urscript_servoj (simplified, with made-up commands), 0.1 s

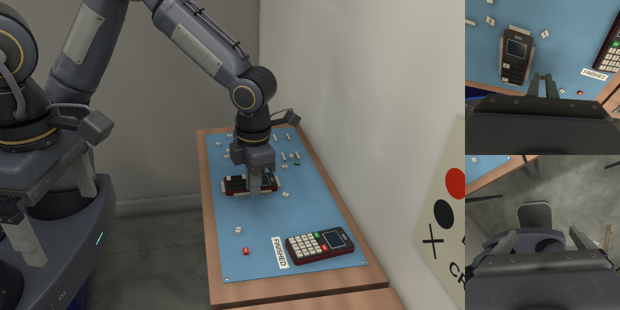R joints -15 -2 21 114 -16 80 41, 285 -120 218, 0 0 -100, 0 -100 0, 110. L joints -12 34 -6 95 -20 55 47, 492 176 51, 1 -1 -100, 48 -88 1, 13. Torso joints 523. Base. Camera 559 -406 533, -15 81 -56, 99 17 -3
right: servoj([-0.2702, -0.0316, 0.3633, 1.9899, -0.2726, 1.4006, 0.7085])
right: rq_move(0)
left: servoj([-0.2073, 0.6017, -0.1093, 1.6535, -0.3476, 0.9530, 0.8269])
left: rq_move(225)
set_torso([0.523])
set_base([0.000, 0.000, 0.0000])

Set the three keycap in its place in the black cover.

right: servoj([-0.2700, -0.0305, 0.3632, 1.9892, -0.2736, 1.4004, 0.7087])
left: servoj([-0.0998, 0.5425, -0.0873, 1.7407, -0.3950, 0.9054, 0.5769])
left: rq_move(236)
set_base([0.000, 0.000, -0.0004])
